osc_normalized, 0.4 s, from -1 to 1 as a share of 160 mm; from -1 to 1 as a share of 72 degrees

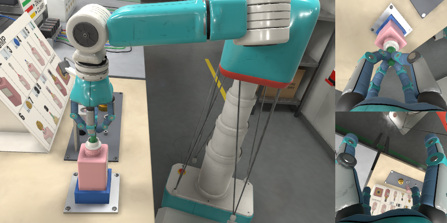R 281 -5 358, 0 0 -100, 0 100 0, 126, tips 0 -73 123, 72 0 123, 0 72 123, -72 0 123. L 354 663 208, 0 1 -100, 34 -94 -1, 6, tips 0 9 122, 9 0 122, 0 -10 123, -11 0 123. Base. Camera 136 1101 591, 12 -82 -56, -96 -24 14

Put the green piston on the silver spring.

[0.000, 0.000, 0.000, 0.000, 0.000, 0.000, -1.00, 0.000, 0.000, 0.000, 0.000, 0.000, 0.000, 0.000, 0.000, 0.000, 0.000, 0.000, 0.000, -0.001, 0.000, -0.006, -0.004, 0.000, 0.460, 1.00, 0.000, -0.006, -0.003, -0.011, 0.000, -0.013, 0.000, 0.017, -0.014, 0.014, 0.000, -0.014, 0.000, 0.000, 0.000]
